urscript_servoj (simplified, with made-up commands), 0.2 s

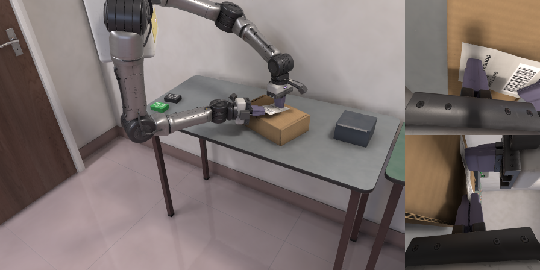R joints -11 -5 -25 93 -95 -23 -6, 455 -46 95, 99 3 -12, 12 7 99, 0. L joints 66 7 -101 66 71 -69 6, 542 -3 90, 3 2 -100, -85 -52 -3, 0. Torso joints 431. Camera 196 -1150 753, 1 83 -56, 99 -7 -9
right: servoj([-0.2006, -0.0891, -0.4305, 1.6168, -1.6512, -0.3973, -0.1057])
right: rq_move(254)
left: servoj([1.1539, 0.1249, -1.7633, 1.1496, 1.2355, -1.1994, 0.1124])
left: rq_move(255)
set_torso([0.431])

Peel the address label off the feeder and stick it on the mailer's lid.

right: servoj([-0.2048, -0.0948, -0.4242, 1.6276, -1.6369, -0.3898, -0.1289])
right: rq_move(220)
left: servoj([1.1461, 0.1208, -1.7640, 1.1357, 1.2298, -1.1902, 0.1064])
left: rq_move(254)
